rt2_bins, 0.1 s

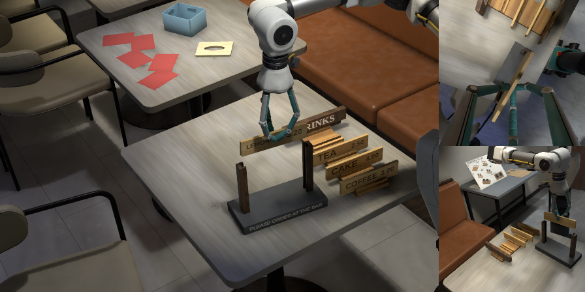R 500 108 989, 2 6 -100, -95 32 -1, 2, tips 0 -10 198, 5 5 197, -2 5 199. Camera -511 1035 2005, 64 -48 -60, -65 -75 -9

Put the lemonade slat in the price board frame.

0 128 129 124 131 131 124 202 128 128 128 128 128 128 128 128 128
